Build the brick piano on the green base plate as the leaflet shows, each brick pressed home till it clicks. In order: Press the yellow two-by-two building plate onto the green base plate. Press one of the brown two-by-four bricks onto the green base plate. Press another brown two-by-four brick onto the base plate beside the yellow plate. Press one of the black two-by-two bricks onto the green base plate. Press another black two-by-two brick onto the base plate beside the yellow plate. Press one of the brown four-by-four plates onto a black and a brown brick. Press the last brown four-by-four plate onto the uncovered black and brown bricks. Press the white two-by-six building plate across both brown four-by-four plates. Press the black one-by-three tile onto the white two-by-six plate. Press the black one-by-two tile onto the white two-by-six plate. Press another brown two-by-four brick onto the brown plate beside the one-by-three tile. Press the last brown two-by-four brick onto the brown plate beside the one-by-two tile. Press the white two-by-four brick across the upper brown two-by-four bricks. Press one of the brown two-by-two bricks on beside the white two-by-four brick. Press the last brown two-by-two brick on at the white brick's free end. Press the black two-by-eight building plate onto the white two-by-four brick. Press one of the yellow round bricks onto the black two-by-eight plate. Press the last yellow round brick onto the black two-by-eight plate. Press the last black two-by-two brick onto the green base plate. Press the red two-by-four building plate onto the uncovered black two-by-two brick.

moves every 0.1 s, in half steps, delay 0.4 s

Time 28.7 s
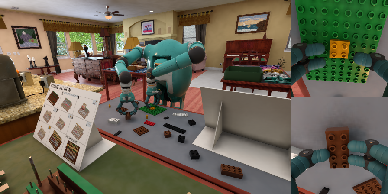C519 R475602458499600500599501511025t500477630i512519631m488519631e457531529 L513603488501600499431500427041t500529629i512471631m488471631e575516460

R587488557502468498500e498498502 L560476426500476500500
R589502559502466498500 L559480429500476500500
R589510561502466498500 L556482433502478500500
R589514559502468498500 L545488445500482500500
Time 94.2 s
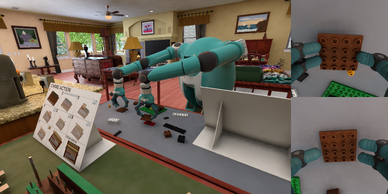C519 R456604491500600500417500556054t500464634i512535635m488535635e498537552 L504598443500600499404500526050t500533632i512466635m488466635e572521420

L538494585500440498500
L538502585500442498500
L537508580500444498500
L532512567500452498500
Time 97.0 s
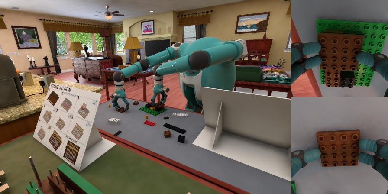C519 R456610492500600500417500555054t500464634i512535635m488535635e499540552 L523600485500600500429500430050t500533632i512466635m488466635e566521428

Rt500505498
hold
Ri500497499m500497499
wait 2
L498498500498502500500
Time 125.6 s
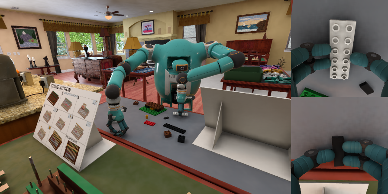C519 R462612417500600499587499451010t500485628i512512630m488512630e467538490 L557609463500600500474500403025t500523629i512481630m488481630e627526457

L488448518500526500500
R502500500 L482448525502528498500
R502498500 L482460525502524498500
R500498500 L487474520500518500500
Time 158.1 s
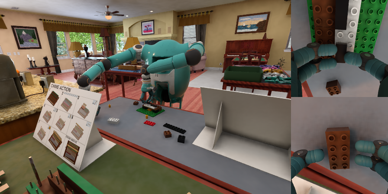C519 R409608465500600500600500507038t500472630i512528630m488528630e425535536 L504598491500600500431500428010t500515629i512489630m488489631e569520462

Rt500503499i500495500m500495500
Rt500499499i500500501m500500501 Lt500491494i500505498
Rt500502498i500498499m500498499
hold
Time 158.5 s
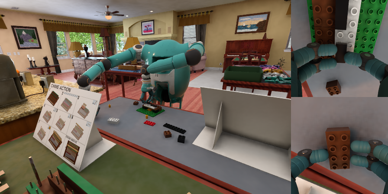C519 R409608465500600500600500507028t500476630i512522630m488522630e425535536 L504598491500600500431500428010t500515629i512489630m488489631e569520462

Rt500503500i500497499m500497499
Rt500503500
Ri500497499m500497499
Rt500503499
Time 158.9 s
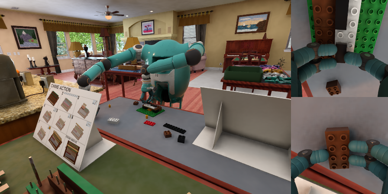C519 R409608465500600500600500507026t500477629i512520630m488520630e425535536 L504598491500600500431500428010t500515629i512488630m488489631e569520462

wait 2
R500502500 L500498502500502500500
R500500500
hold
R500498500
R500496500
R500492500
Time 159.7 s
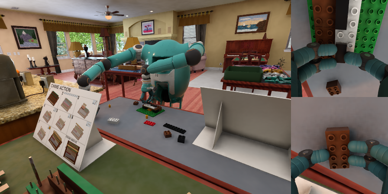C519 R409608465500600500600500507025t500477629i512520630m488519630e425534536 L504598491500600500430500428010t500515629i512488630m488489631e569520462

R502484498498498500500t500505499i500496499m500496499
R510478500498496500500
R533474499500490500500t500506497i500495498m500495498e490482508
R560474497502484500500t500507497i500494498m500494498e491482504
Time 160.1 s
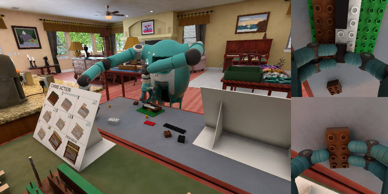C519 R409607465500600500600500507025t500477629i512519630m488519630e424534536 L504598491500600500430500428010t500515629i512488630m488489631e569520462

R583472494500480500500e495486503 Le496494501
R600474494500478500500t500508496e501490496
R604470493500476500500
R606474494502476498500t500509496i500493497m500493497
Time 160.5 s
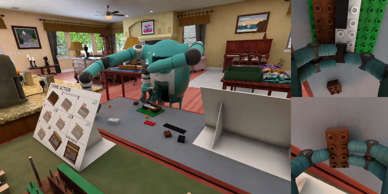C519 R416602465500600500599500514025t500477630i512519631m488519631e422531538 L504598491500600500430500428010t500515629i512488630m488489631e569520462

R606474494500476498500t500510495i500492496m500492496
R606476494500476500500
R606480494500476500500
R602484493500478500500t500512494i500491496m500491496
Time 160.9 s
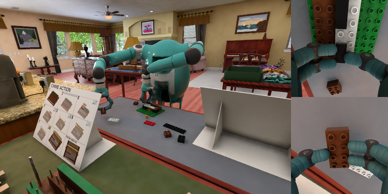C519 R439596464500600500595500531025t500477630i512519631m488519631e424529536 L504598491500600500430500428010t500515629i512488630m488489631e569519463

R587494495500480500500
R568502497500484498500
R539512499500490498500
R516518500500494498500
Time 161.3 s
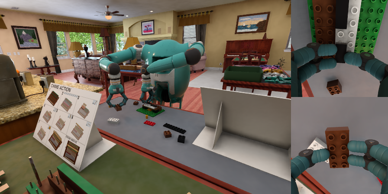C519 R462591462500600500588501548025t500477630i512519631m488519631e429529529 L504598491500600500430500428010t500515629i512488630m488489631e569519463

hold
R500504498500498500500
hold
hold
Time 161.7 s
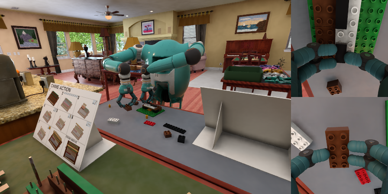C519 R472593462500600500583500555025t500477631i512519631m488519631e433531526 L504598491500600500430500428010t500515629i512488630m488489631e569519463

hold
L500504500500498500500
L502508500
L502508500500498500500
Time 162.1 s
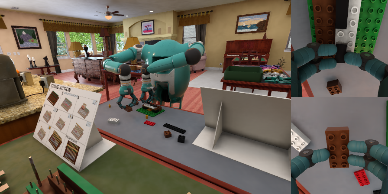C519 R472594462500600500583500556025t500477631i512519631m488519631e433531525 L504598491500600500430500428010t500515629i512488630m488489631e569519463

L502508500
L500508500
L500506500
hold
hold
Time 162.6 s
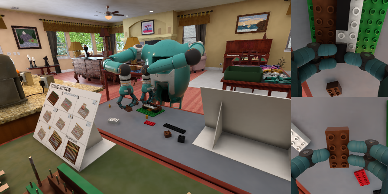C519 R472594462500600500583500556025t500477631i512519631m488519631e433531525 L504599491500600500431500427010t500515629i512488630m488489631e569520463

hold
L500500502
hold
hold
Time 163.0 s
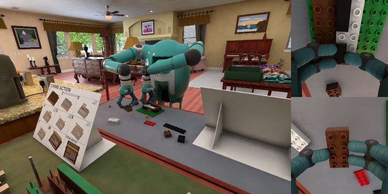C519 R472594462500600500583500556025t500477631i512519631m488519631e433531525 L504600491500600500431500427010t500515629i512488630m488488631e569521463

L500502500
L500504500
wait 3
L498500500
L498500502498502500500
hold
L500502500
L500506500
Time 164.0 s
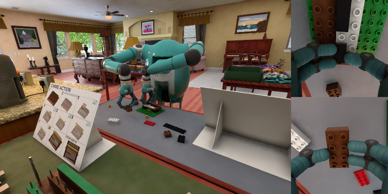C519 R472594462500600500583500556025t500477631i512519631m488519631e433531525 L504600491500600500431500427010t500515629i512488631m488488631e569521463

hold
hold
hold
hold
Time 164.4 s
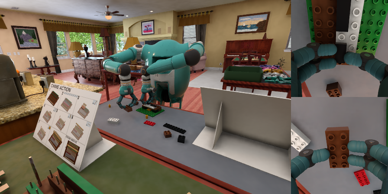C519 R472594462500600500583500556025t500477631i512519631m488519631e433531525 L504600492500600499431499428010t500515629i512488631m488488631e568521463

L500508500t500489493i500506498m500509495
L500512500t500488492i500508497m500510494
L500512500t500488491
L500514500
hold
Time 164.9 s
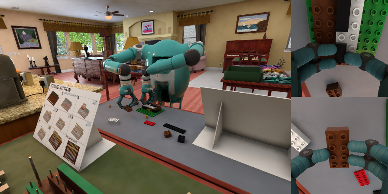C519 R472594462500600500583500556025t500477631i512519631m488519631e433531525 L504600492500600499431499428010t500515629i512488631m488488631e568521463

hold
L500508500t500486491i500510496m500512493
L500504500t500488493i500509497m500510495
Rt500512493 L500500500t500496498i500503499m500504499
L500498500t500501500i500499500m500499500
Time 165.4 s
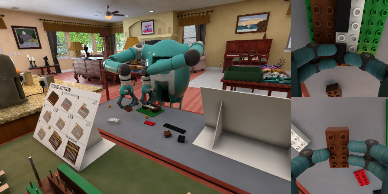C519 R472594462500600500583500556025t500477631i512519631m488519631e433531525 L504601492500600499431499428010t500515628i512488630m488488630e568521463

Lt500502500i500498500m500498500
L500498500
L500494498t500501500i500498500m500498500
L500490498t500495501i500504500m500504500
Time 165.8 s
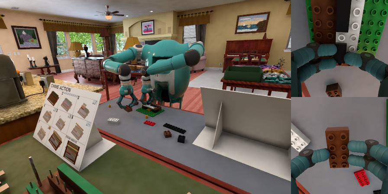C519 R472594462500600500583500556025t500477631i512519631m488519631e433531525 L504601492500600499431499428010t500515628i512488630m488488631e568521463

L500492500m500505500
Lt500495501i500505500
Lt500496500i500505500m500505500
Lt500496500i500505500m500505500
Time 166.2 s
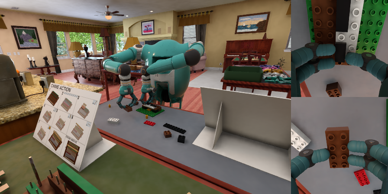C519 R472594462500600500583500556025t500477631i512519631m488519631e433531525 L504600491500600499431499428012t500516629i512487630m488487630e568520463

Lt500496500i500504500
Lt500496500i500503500m500503500
L500506500t500499499i500501499m500502499
L500510500t500494496i500506497m500506497
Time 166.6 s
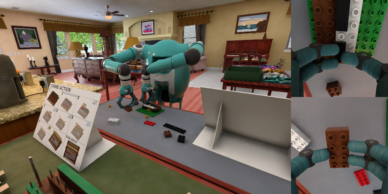C519 R472594462500600500583500556025t500477631i512519631m488519631e433531525 L504599491500600499431499428000t500510629i512493631m488493631e568520463

L500510500t500489491i500510493m500511493
L500510500t500485489i500513492m500513492
L500510500
L500508500t500488492
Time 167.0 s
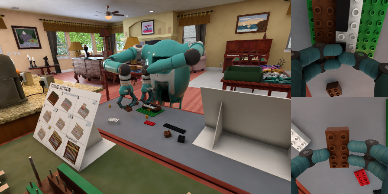C519 R472594462500600500583500556025t500477631i512519631m488519631e433531525 L504600491500600499431499428000t500506628i512496630m488497630e568521463

Lt500491494i500508496m500508496
hold
hold
Lt500491494
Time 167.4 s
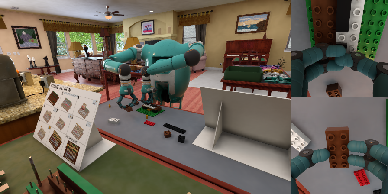C519 R472594462500600500583500556025t500477631i512519631m488519631e433531525 L504601492500600499431499428000t500502626i512500627m488500627e568521463

hold
Lt500492495i500507497m500506497
Lm500507496
L500500500t500491494i500508496
L500494500i500507496
L500490500t500497497i500501498m500501498
L500488498t500508502i500491501m500491501
L500490500t500514503i500487502m500487502
L500494500t500513503i500487502m500486502
hold
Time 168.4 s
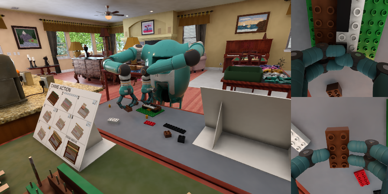C519 R472594462500600500583500556025t500477631i512519631m488519631e433531525 L504600492500600499431499428000t500503626i512499628m488499628e568521463

hold
hold
L500500500t500501500
L500498500t500504500i500495500m500496500
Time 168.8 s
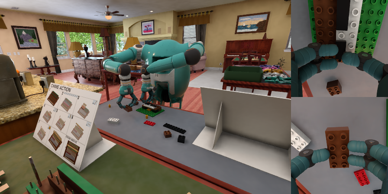C519 R472594462500600500583500556025t500477631i512519631m488519631e433531525 L504598491500600499431499428012t500515629i512487630m488486630e568520463

L505492497t500512500i500487500m500488500
L514488491t500512501
L536488477
R502500502 L556490463
R511500507 L577488452502502500500
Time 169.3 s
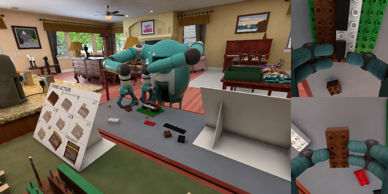C519 R472594462500600500583500556025t500477631i512519631m488519631e433531525 L504598491500600499431499428021t500519629i512482630m488481630e569519462

R524498512500498502500e501494496 L591484443t500500499
R544496522500494502500 L599482436500502500500
R562496533500492500500 L603482435e614468495
R579494541500490500500 L603482433500502498500e616466506
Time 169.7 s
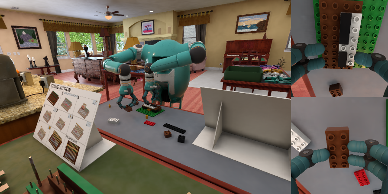C519 R472594462500600500583500556025t500477631i512519631m488519631e433531525 L513595486500600499431499428042t500530630i512471630m488472630e582516458

R590494545500488502500 L603482433500504498500e613470516
R596492549500486502500 L603484435e610474523
R595494551500488500500 L603484435500502500500e604476530
R592494548500488500500 L603482435500502500500e598476537
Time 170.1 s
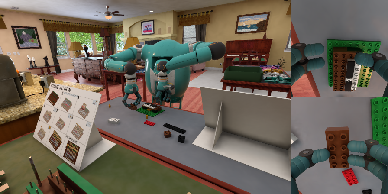C519 R483593468500600499580501560025t500477631i512519631m488519631e435531524 L536591472500600499430499429042t500530629i512471630m488471630e608510457

R586494544500488500500t500513492i500491497m500491497 L601482435500502500500e589476543
R574498537500490500500 L602482433500502500500
R555504529500492500500 L601482435
R531514517 L596484440500502498500
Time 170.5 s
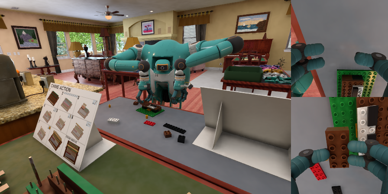C519 R504591479499600499574502567025t500477631i512519631m488519631e443533518 L559587458500600500428500430042t500530629i512471630m488471630e632504464

R511516505500498500500 L587486444
R502512500t500511494i500489495m500489495 L568492454500502500500
L548502468500502500500
L527510482
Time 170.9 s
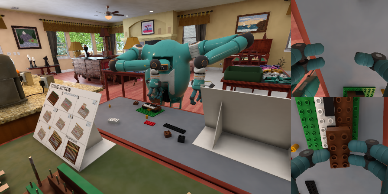C519 R519591487498600498569503572025t500478630i512520632m488520632e450535514 L582583444500600500427500431042t500530629i512471630m488471630e647500474

L510516494
L502512500
L500504500
hold
